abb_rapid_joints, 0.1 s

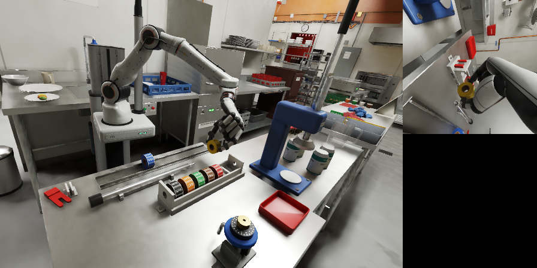R joints -42 31 86 -83 76 26, 658 258 102, 9 -70 -71, 99 14 -2, 29, tips 22 31 176, 22 101 178, 9 62 91, -14 58 81, -31 59 73. Torso joints 487. Camera 1182 -205 448, -74 54 -41, 54 83 13
MoveAbsJ [-42.0,31.0,86.2,-83.1,76.5,26.0], vmax, fine, tool0;
g_MoveTo 29.2;
Set_thumb [21.7,30.8,176.3];
Set_index [21.7,100.6,177.9];
Set_middle [8.9,61.8,90.6];
Set_ring [-14.3,58.4,80.7];
Set_little [-30.9,58.8,73.4];
Set_torso [486.7];

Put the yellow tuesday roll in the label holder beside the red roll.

MoveAbsJ [-38.2,35.9,78.9,-82.6,73.4,23.3], vmax, fine, tool0;
g_MoveTo 14.9;
Set_thumb [22.5,44.9,173.6];
Set_index [23.4,85.4,174.9];
Set_middle [8.9,63.6,89.3];
Set_ring [-14.2,60.3,79.3];
Set_little [-30.7,59.6,71.8];
